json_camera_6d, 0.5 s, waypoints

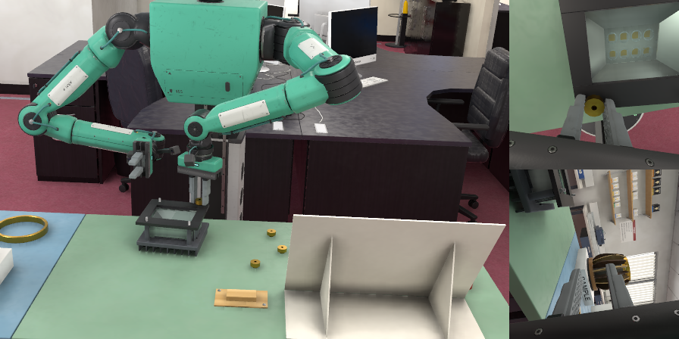R -349 -1 1881, -13 35 -93, 4 -93 -36, 30. L -147 79 1754, -4 93 36, -92 -18 35, 23. Base. Camera 805, 4 -93 -35
{"right": {"position": [-0.349, -0.001, 1.881], "rotation": [0.991, 0.081, -0.105, 0.039, -0.934, -0.355], "gripper": 0.030}, "left": {"position": [-0.147, 0.079, 1.754], "rotation": [-0.393, 0.315, -0.864, -0.919, -0.175, 0.354], "gripper": 0.023}, "base": [0.000, 0.000, 0.000]}

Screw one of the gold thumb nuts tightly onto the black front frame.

{"right": {"position": [-0.348, -0.001, 1.881], "rotation": [0.990, 0.083, -0.116, 0.038, -0.937, -0.348], "gripper": 0.030}, "left": {"position": [-0.145, 0.080, 1.753], "rotation": [-0.994, 0.000, -0.111, -0.103, -0.360, 0.927], "gripper": 0.000}, "base": [0.000, 0.000, 0.000]}
